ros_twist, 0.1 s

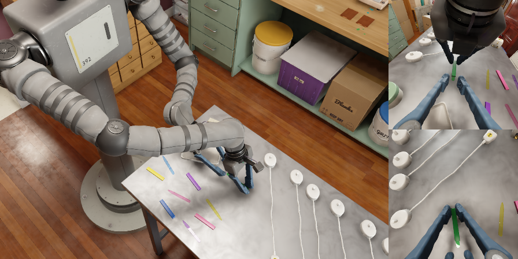R 699 30 29, 38 -2 -93, -5 -100 0, 11. L 602 37 42, 84 -4 -54, -6 -100 -1, 22. Camera 873 -501 1072, -36 48 -80, 80 60 0

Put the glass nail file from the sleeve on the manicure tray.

right_twist: {linear: {x: 0.000, y: 0.000, z: 0.000}, angular: {x: 0.00, y: 0.00, z: 0.00}}
right_gripper: {position: 0.008}
left_twist: {linear: {x: 0.025, y: 0.001, z: -0.007}, angular: {x: 0.00, y: 0.00, z: 0.00}}
left_gripper: {position: 0.022}
